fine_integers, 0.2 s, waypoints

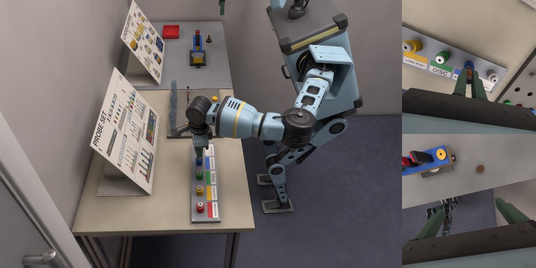R 380 -441 218, 0 0 -100, 0 -100 0, 110. L 511 456 60, 0 0 -100, 17 -99 0, 11. Base. Camera 516 1237 935, -1 -71 -70, -100 2 0
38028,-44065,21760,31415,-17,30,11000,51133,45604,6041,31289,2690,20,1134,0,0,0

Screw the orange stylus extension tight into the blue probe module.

38026,-44057,21764,31414,-14,29,11000,51133,45605,6041,31333,-2101,17,38,3,7,0
